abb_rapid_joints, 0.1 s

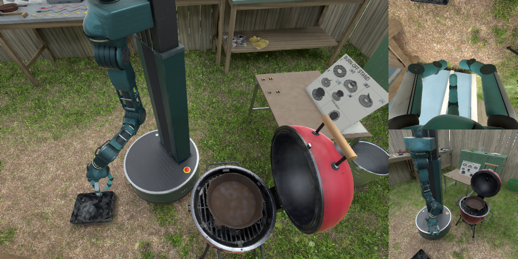R joints -39 -8 113 -41 -88 -79, 390 151 540, 33 24 -91, -53 85 3, 29, tips 0 -23 152, 20 11 152, -20 11 152. Torso joints 427. Base. Camera 270 755 1465, -38 -51 -77, -79 62 -2
MoveAbsJ [-38.6,-7.7,112.8,-40.9,-87.6,-79.4], vmax, fine, tool0;
g_MoveTo 29.4;
Set_thumb [0.0,-23.4,152.0];
Set_index [19.7,11.4,152.3];
Set_middle [-19.8,11.4,152.4];
Set_torso [426.8];
Set_base [0.0,0.0,0.0];

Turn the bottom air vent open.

MoveAbsJ [-38.0,-6.2,113.1,-31.8,-90.6,-79.8], vmax, fine, tool0;
g_MoveTo 29.9;
Set_thumb [0.0,-24.4,152.5];
Set_index [19.8,12.0,152.4];
Set_middle [-19.9,12.0,152.5];
